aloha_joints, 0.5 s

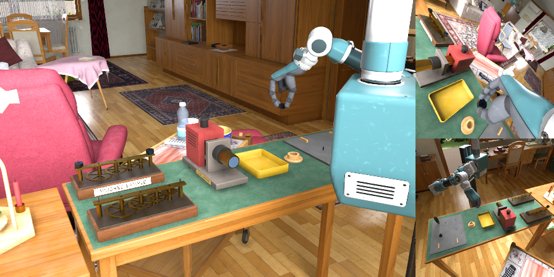R joints 120 111 -93 126 80 -83 24, 355 -437 214, 0 1 -100, 98 -19 0, 17, tips 16 28 125, 24 59 126, 6 62 126, -10 43 56, -22 42 51. Torso joints 601. Base. Camera 7 810 553, 41 -85 -34, -90 -44 -1
[2.093, 1.946, -1.626, 2.197, 1.399, -1.443, 0.423, 0.18, 0.016, 0.028, 0.125, 0.024, 0.059, 0.126, 0.006, 0.062, 0.126, -0.010, 0.043, 0.056, -0.022, 0.042, 0.051, 0.601, 0.000, 0.000, 0.000]

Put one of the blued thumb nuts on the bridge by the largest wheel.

[2.056, 1.675, -1.705, 2.247, 1.476, -1.288, 0.462, 0.02, 0.015, 0.038, 0.122, 0.023, 0.055, 0.124, 0.006, 0.057, 0.124, -0.010, 0.043, 0.055, -0.021, 0.041, 0.051, 0.601, 0.000, 0.000, 0.000]
